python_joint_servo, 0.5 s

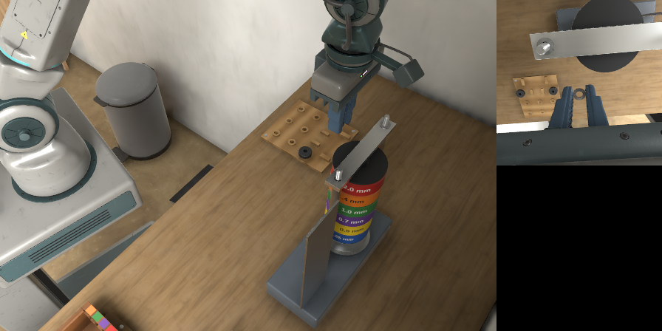R joints 12 32 -48 85 24 73 15, 445 -373 289, 0 0 -100, -98 -22 0, 15. Torso joints 523. Base. Camera 58 -698 822, 33 51 -79, 80 -60 -5
arm.servo_j([0.209, 0.564, -0.838, 1.490, 0.426, 1.281, 0.257])
arm.gripper.move(0.015)
torso.move(0.523)
base.move(0.000, 0.000, 0.000)

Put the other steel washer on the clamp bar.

arm.servo_j([0.393, 0.556, -0.881, 1.349, 0.419, 1.431, 0.094])
arm.gripper.move(0.010)
